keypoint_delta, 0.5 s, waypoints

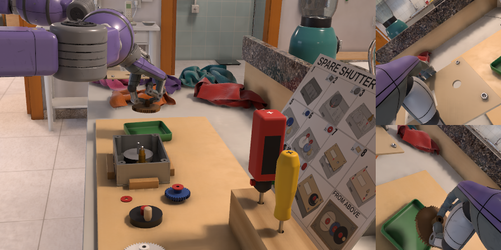R -91 344 1113, 0 100 -1, 85 1 52, 3, tips 18 33 106, 19 59 108, 7 45 64, -10 42 56. L -173 313 1327, 11 99 -2, -98 11 -19, 96, tips 15 16 120, 21 -112 120, 5 -112 121, -13 -112 119. Base. Camera 445, 1 33 94, 100 -3 0

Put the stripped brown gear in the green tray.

R499535519506500504498500500t500504498i501494497m500500500r500500500 L501500499498499501498500501t498491502i500511503m499502500r500506502 B500500500
